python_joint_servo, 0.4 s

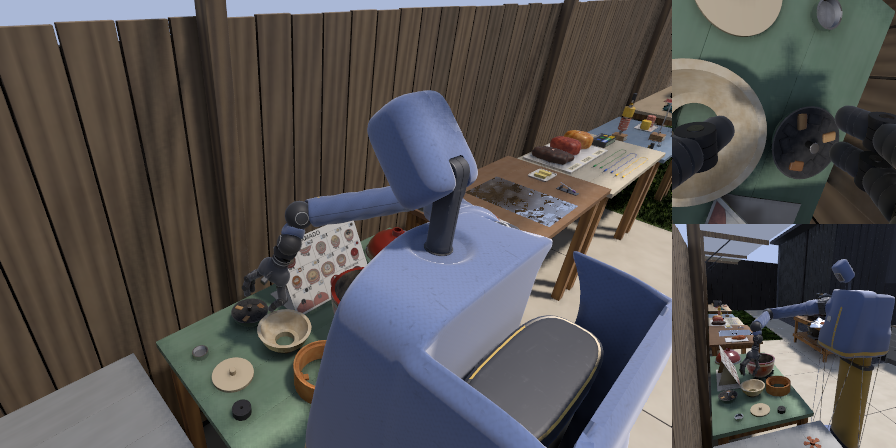R joints 72 44 -87 110 -62 -24 126, 771 -127 222, 31 25 -92, 88 30 38, 75, tips 0 -50 176, 15 48 178, -15 48 178. Torso joints 855. Base. Camera -228 479 1211, 62 -59 -51, -67 -74 3
arm.servo_j([1.263, 0.776, -1.512, 1.912, -1.089, -0.416, 2.198])
arm.gripper.move(0.075)
arm.move_thumb(0.000, -0.050, 0.176)
arm.move_index(0.015, 0.048, 0.178)
arm.move_middle(-0.015, 0.048, 0.178)
torso.move(0.855)
base.move(0.000, 0.000, 0.000)

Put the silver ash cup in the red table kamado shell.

arm.servo_j([1.205, 0.653, -1.530, 1.767, -0.973, -0.415, 1.935])
arm.move_thumb(0.000, -0.049, 0.176)
arm.move_middle(-0.015, 0.047, 0.178)
